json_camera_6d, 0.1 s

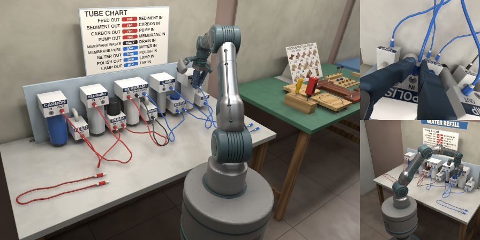R 88 -196 1573, -16 79 59, -81 24 -53, 12. Base. Camera 796, 6 -87 -49
{"arm": {"position": [0.088, -0.196, 1.573], "rotation": [0.559, 0.566, -0.606, -0.814, 0.235, -0.531], "gripper": 0.012}, "base": [0.000, 0.000, 0.000]}

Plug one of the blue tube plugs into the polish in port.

{"arm": {"position": [0.083, -0.200, 1.578], "rotation": [0.559, 0.566, -0.606, -0.814, 0.236, -0.531], "gripper": 0.008}, "base": [0.000, 0.000, 0.000]}
